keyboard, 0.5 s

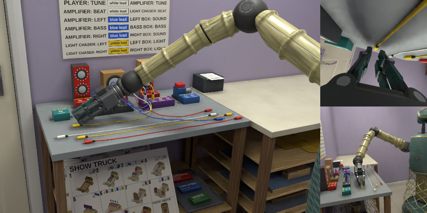R -280 461 1145, -80 48 -36, 41 0 -91, 20. Base. Camera 503, 1 34 94, 100 -3 0

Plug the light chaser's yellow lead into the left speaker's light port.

> a1 f11 s1
